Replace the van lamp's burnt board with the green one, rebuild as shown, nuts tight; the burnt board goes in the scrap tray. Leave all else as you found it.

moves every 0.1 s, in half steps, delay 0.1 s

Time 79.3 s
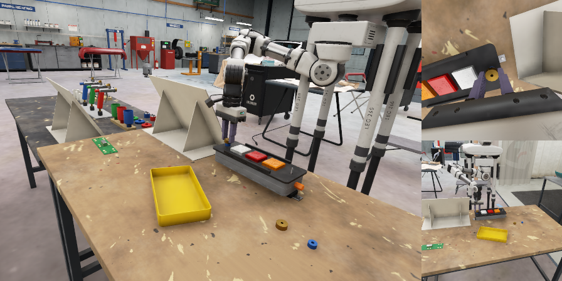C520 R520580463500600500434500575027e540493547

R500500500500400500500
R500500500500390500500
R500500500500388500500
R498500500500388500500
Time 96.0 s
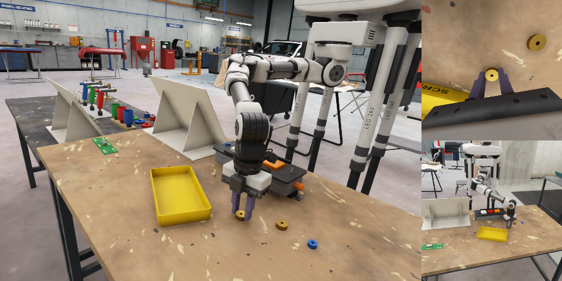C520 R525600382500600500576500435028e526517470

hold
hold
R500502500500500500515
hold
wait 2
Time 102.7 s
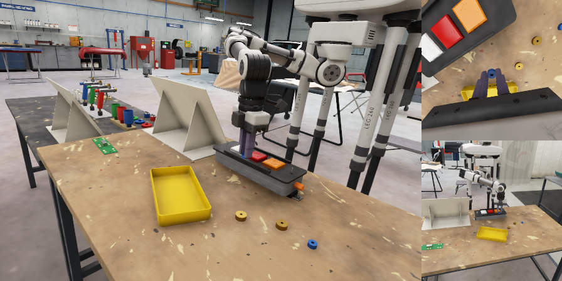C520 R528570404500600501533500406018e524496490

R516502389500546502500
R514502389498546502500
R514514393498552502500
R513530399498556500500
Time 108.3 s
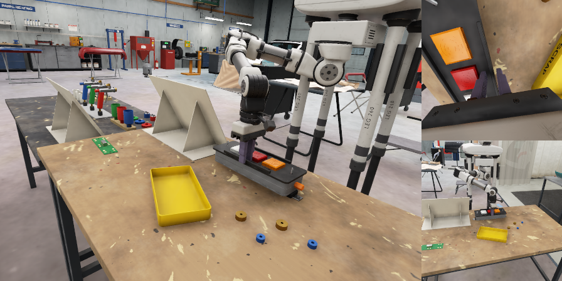C520 R532584430499600500425500433016e525496516

hold
hold
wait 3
R500486500
R500470500
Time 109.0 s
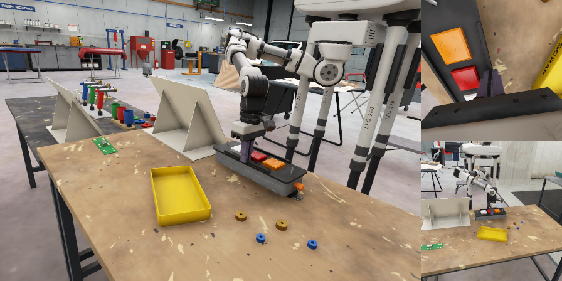C520 R532583430499600500425499433006e526496516

R500460500
R500458500
R506452494
R513450485
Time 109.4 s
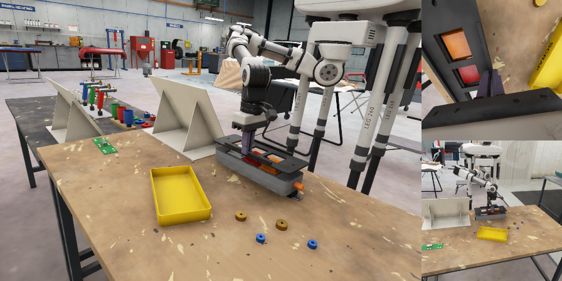C520 R532574429499600500425499433006e527491517

R534462460
R554480433
R566492418
R568496416500500498500
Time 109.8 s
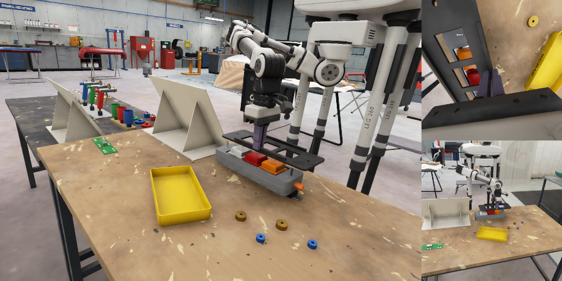C520 R542569417499600500425499433006e526488504

R570498416
R570500416
R570500416
R570498416
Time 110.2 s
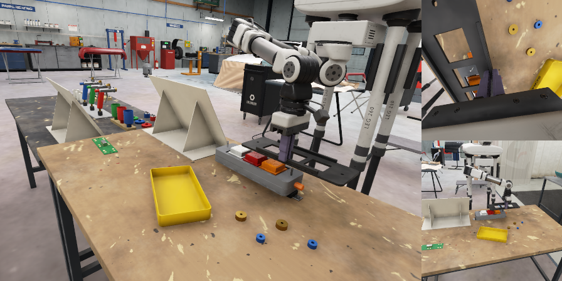C520 R557569399500600500425500434006e527489482

R570498416
R570498416
R570500416
R570502416
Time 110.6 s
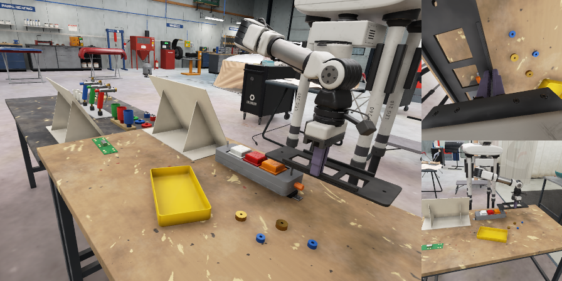C520 R571569381500600500425500434006e533491461

R568514418
R564530422
R551558437
R536582456
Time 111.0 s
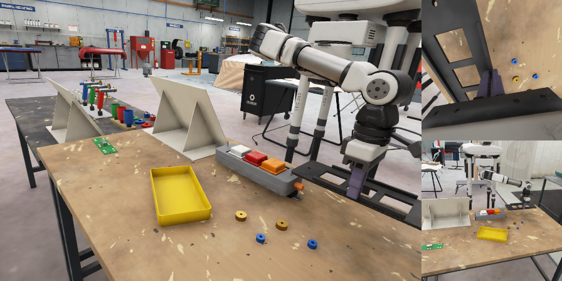C520 R585576365499600500425500433006e542497443

R519594477
R508592492
R500576498
R500554500
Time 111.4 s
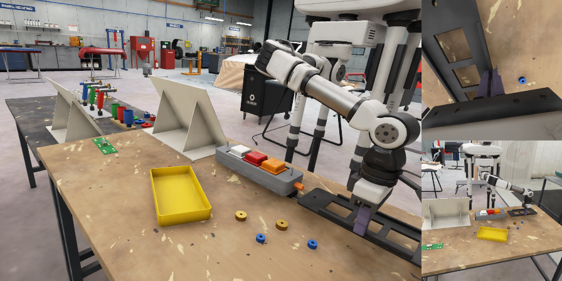C520 R587595362500600500425499433006e545508437

R500534502
R500520502
R500510502
hold
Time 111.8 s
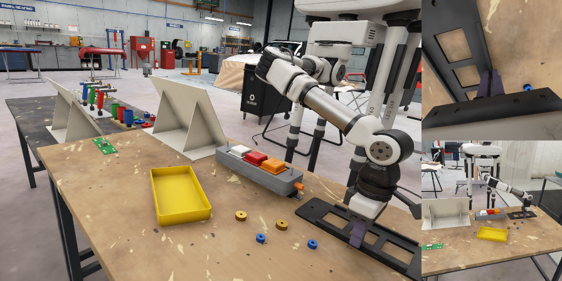C520 R587599362499600500425500433006e545511436

hold
R500500500500500500500
hold
hold
hold
R500500500500500500516
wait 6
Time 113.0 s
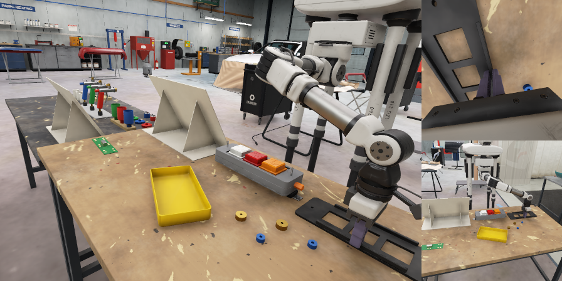C520 R587599362499600500425500433019e545511436

hold
R500494500
R500480500
R498458502
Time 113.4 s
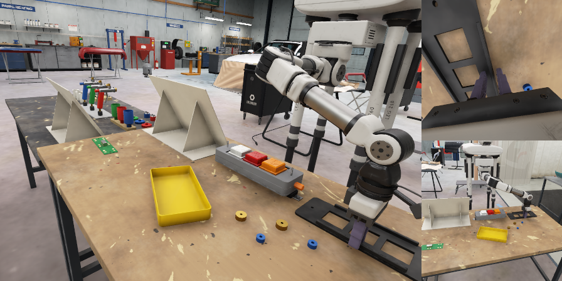C520 R587598362499600500425500433022e545510436

R498430502
R494410508
R487406525
R474418547502500500540
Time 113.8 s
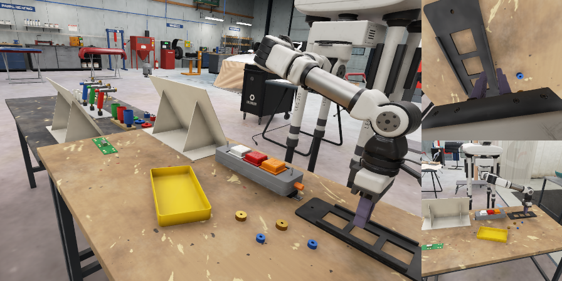C520 R586580364499600500425499433022e543500441

R464442570500500498540
R455468587500500498540
R451488593502500500540
R449498595502500500531
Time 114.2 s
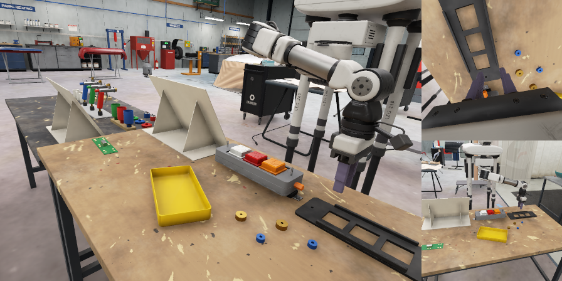C520 R577572381500600500425500433049e534492458

R451502595
R449502595
R449500595
R449500597
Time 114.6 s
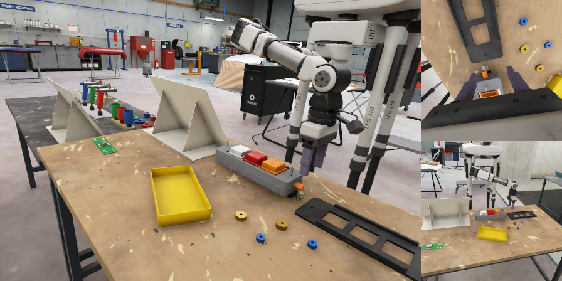C520 R566572401500600500425500433066e527489480

R451500595
R453506591
R454522585
R464538570
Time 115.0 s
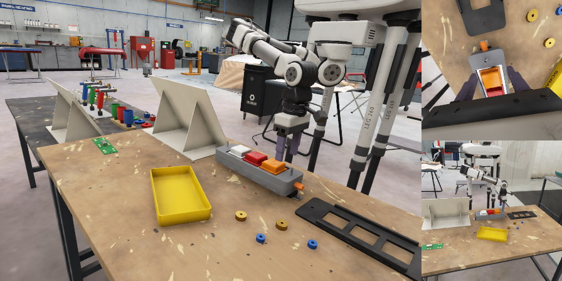C520 R556574421500600500425500433066e526488502

R478548541
R493550514
R500540502
R500524500500500502500
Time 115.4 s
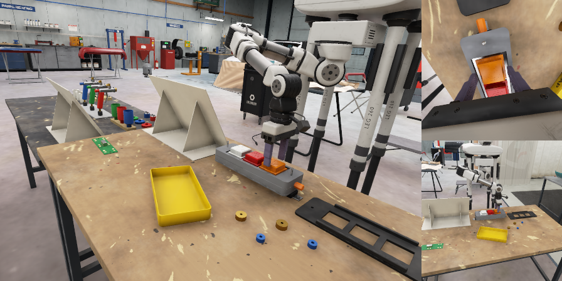C520 R554584426501600500425501433066e525493506

R500510500
hold
hold
R500500500500500500479
hold
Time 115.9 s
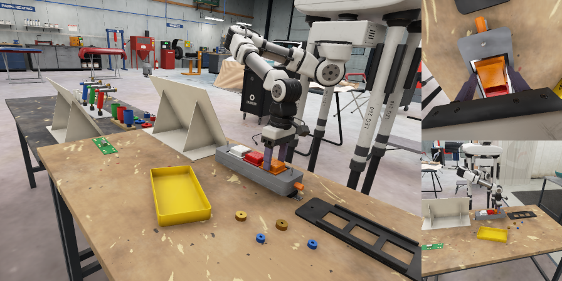C520 R554585426500600500425500433066e525493506

hold
hold
hold
hold
R500500500500500500493
R500500500500500500504
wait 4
R500482500
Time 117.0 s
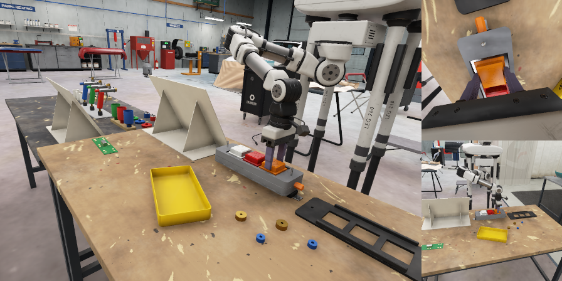C520 R554585426500600500425500433051e525493506

R498462498
R496442492
R491436478
R479448449
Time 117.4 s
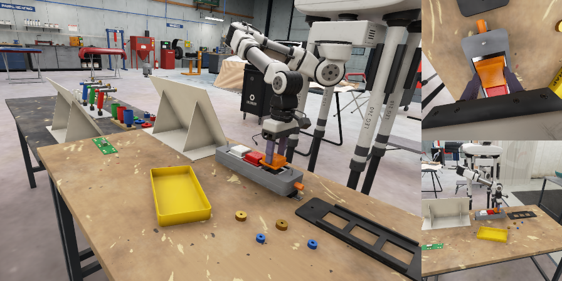C520 R553576425500600500425500433051e526488507

R468470420
R461496406
R461518406500500500500
R468548422
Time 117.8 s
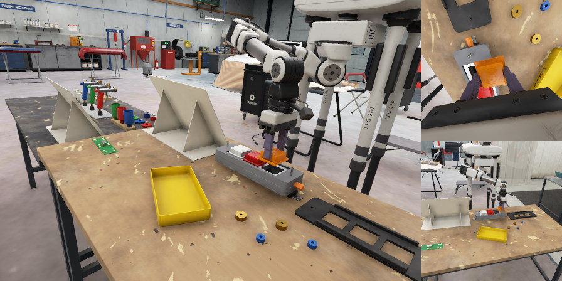C520 R546571408500600501425500433051e525491491

R475574441
R484592467
R493592486
R500576498
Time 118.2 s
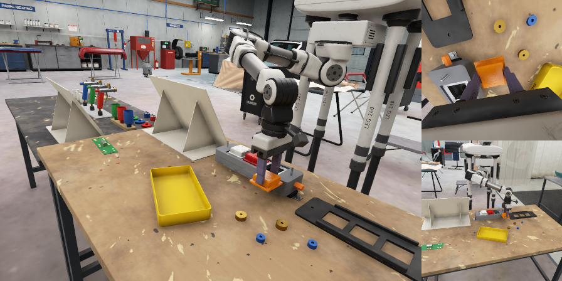C520 R541587398500600501425501433051e524502482

R500552500
R500534502
R500522500
R502512500
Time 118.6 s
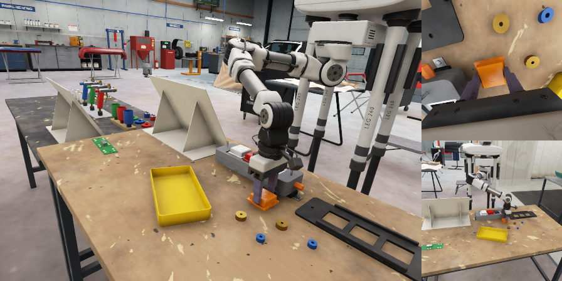C520 R541597398500600500425500433051e523506480

hold
hold
R500500500
hold
hold
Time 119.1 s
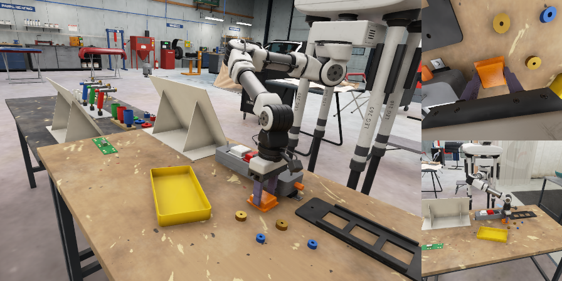C520 R541597398500600500425500433051e523506480

hold
R500502500500500500513
hold
hold
hold
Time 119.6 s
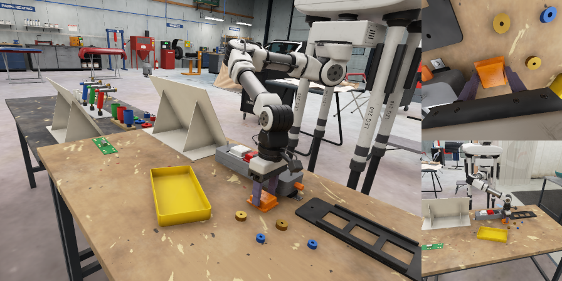C520 R541598398500600500425500433064e523506480

R500492500
R500478500
R500456502
R500428506
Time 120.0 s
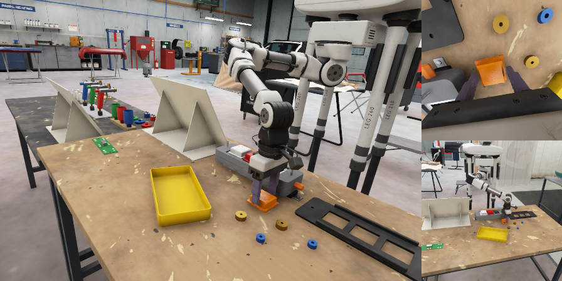C520 R541593398500600500426500433064e524503481

R501410516500500500503
R500410538
R501426564
R501454588
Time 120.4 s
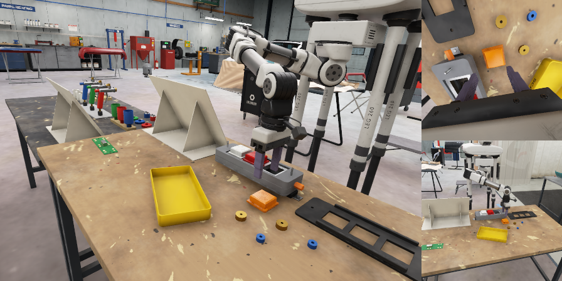C520 R542575405499600500425499433064e525492491

R501478602502500500503
R500492608
R502504606
R501522598
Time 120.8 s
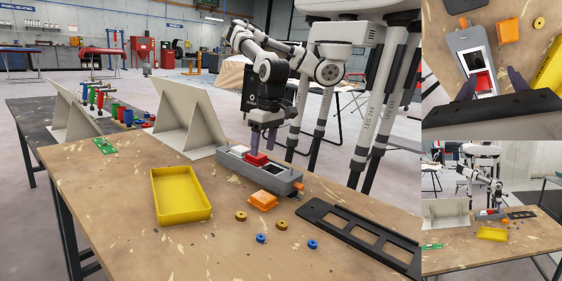C520 R542572428499600500425499433067e527487513

R500538580
R501550548
R501550518
R500540504
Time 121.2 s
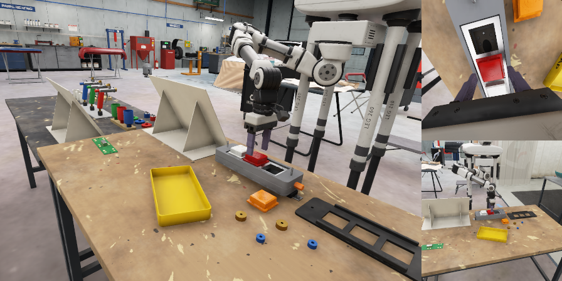C520 R542582439500600500425500433067e529491522

R500524500
R500510500
hold
hold
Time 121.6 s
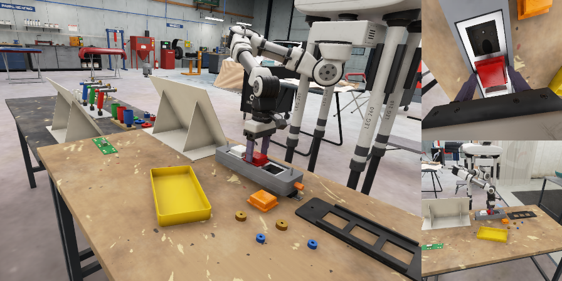C520 R542585439500600501425500433067e528492522

R500500500500500500478
hold
hold
hold
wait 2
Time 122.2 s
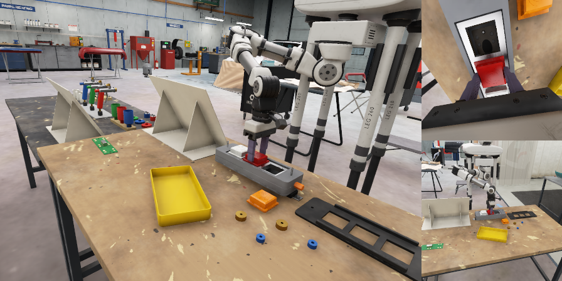C520 R542585439500600500425500433051e528492522

R500500500500500500493
R500500500500500500504
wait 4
R500482500
R498464498
R496444494
R489436483e502494506
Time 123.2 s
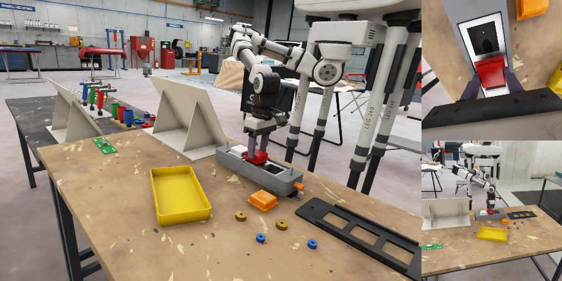C520 R542580439500600500425500433051e529489523

R472448455e487522481
R456470430
R449496415
R449520415
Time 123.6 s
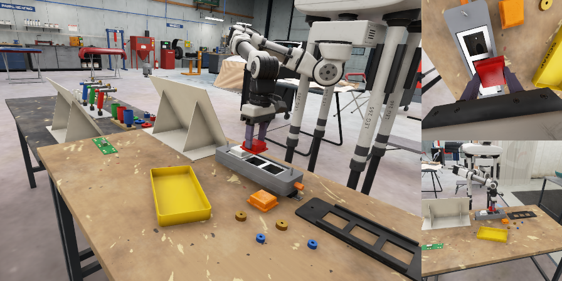C520 R535570428500600501425500433051e526493513

R458550430498500500500
R469576450
R483590473
R493590490
